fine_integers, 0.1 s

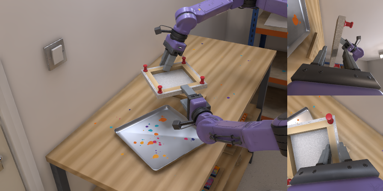R 643 -145 166, 37 19 -91, 46 -89 0, 29. L 549 39 152, 46 -89 0, 0 0 100, 52. Base. Camera 503 1014 819, 17 -81 -56, -98 -17 -5
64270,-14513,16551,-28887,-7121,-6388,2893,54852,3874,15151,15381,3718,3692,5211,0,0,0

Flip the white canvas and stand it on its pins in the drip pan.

64236,-14506,16561,-28852,-7096,-6368,0,56145,1514,15089,15329,3767,3729,5211,5,0,3
